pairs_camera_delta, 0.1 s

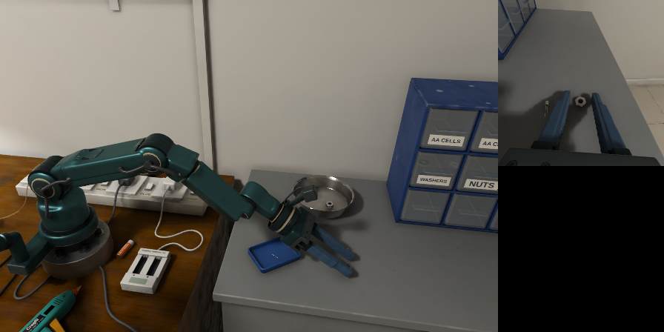R 195 193 747, 81 58 6, -30 51 -81, 34. Camera 579, 0 -85 -53

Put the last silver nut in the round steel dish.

position x=+1 y=+4 z=+3 rotation rx=-0.5 ry=-0.3 rz=+0.4
